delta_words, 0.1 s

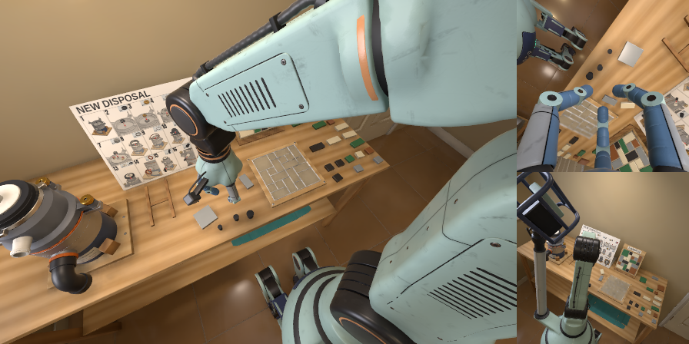R -81 437 236, 0 100 -1, -57 0 82, 34, tips 0 -25 147, 22 12 147, -21 13 147. Base. Camera 637, 0 83 55, 100 0 0

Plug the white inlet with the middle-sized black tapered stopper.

R right 2 down 57 tipaway 0 open 1t500501500i500500500m500500500 B500500500
